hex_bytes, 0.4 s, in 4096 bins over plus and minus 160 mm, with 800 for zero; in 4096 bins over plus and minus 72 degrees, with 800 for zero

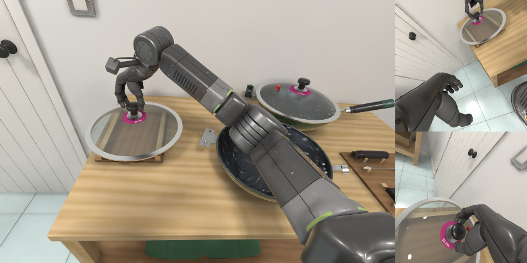R -180 335 520, 0 100 0, -79 0 62, 42, tips 8 17 124, 33 70 126, 12 77 126, -10 42 62, -22 41 56. L -387 259 106, 5 96 -26, 16 -26 -95, 67, tips 15 -6 124, 21 -88 126, 4 -87 125, -12 -88 122, -27 -87 110. Base. Head -30 33. Camera 460, 4 64 77, 100 -7 0

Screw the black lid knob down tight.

800800800800800800CF284E8A47ED7B97B17ED7F07877F08008008008008008008008008008008008004E7800800800800800800800800800800800800800800800800800800800800
